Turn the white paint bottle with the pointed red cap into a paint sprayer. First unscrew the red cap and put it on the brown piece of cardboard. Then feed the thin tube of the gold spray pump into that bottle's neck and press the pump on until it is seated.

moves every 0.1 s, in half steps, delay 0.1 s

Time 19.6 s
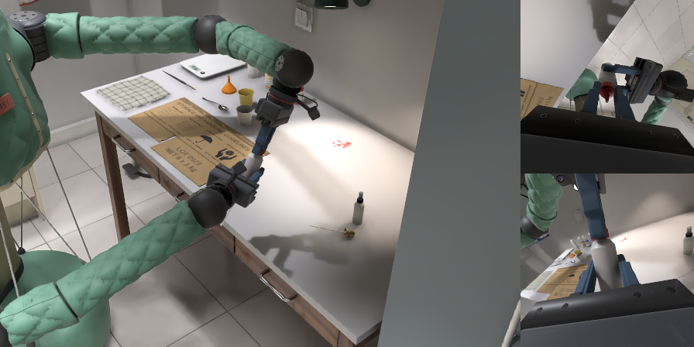C535 R496706546546511588586522453037e364728437 L499695545462589475465461415025e462670670

L498498501521450514500
L497496503530428520500
L497496503537414524500e498480491
Re509502506 L497496503538408527500
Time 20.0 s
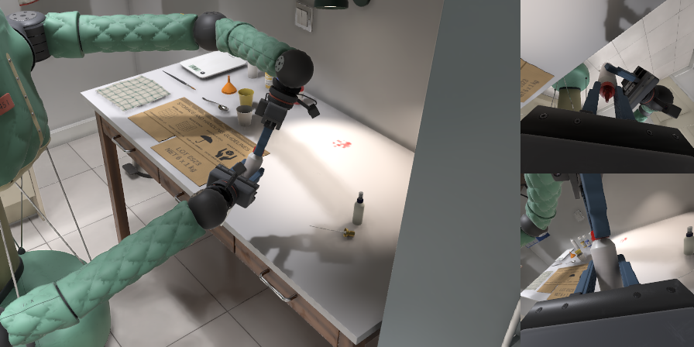C535 R496706546545511589586522453037e364729437 L499695545462589474507475403025e461665671

L498496501540406527500
L498494501541408525500
L497502503540406527500
L499498504540406527500e500480485
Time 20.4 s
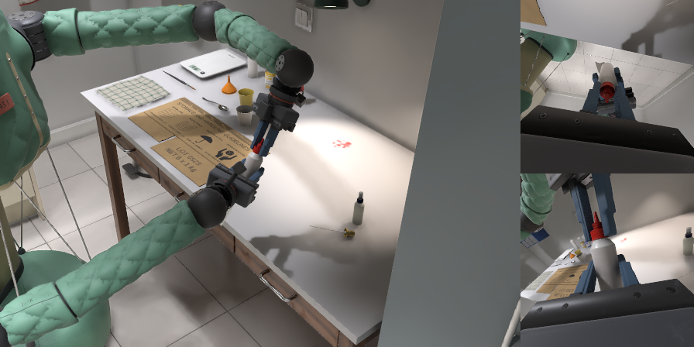C535 R496706546546510588586522453037e364728437 L499695545462589475565506424025e461660671

L499496504541406525500
L497496503541406525500e498470485
L497498503540406527500
L499496502540406527500e496472482
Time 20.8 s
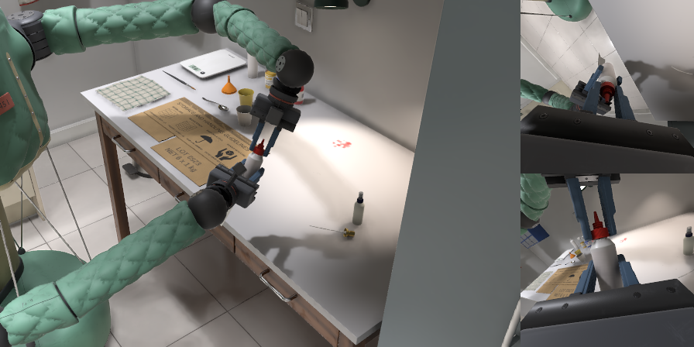C535 R496706546546510588586522453037e364728437 L499695545462589474592539500025e460651672

L499496502541406525500
L497496503541406525500e494464482
L497498503541406525500
L497496503540406527500e496470476
